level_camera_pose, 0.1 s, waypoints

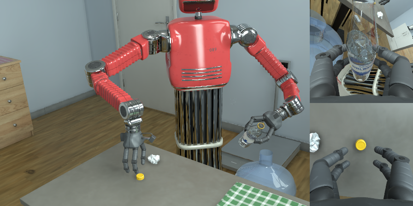R -118 720 1153, -1 100 -9, -29 -8 -95, 58, tips 18 -37 147, 18 37 147, -18 37 147, -18 -37 147. L 405 727 1377, -85 47 -25, -52 -62 59, 47, tips 18 32 145, 18 -31 146, -18 -32 146, -18 34 146. Camera 1521, -2 37 93, 100 6 0
R471680538499600491471492405058t500500500i500500500m500500500r500500500 L601682594415547475448438559047t500500500i500500500m500500500r500500500

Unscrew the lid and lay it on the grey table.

R471671538497596473471473408060t500499500i500502500m500501500r500499500 L601686595413547483451427548033t500472491i500544480m500543481r500456482
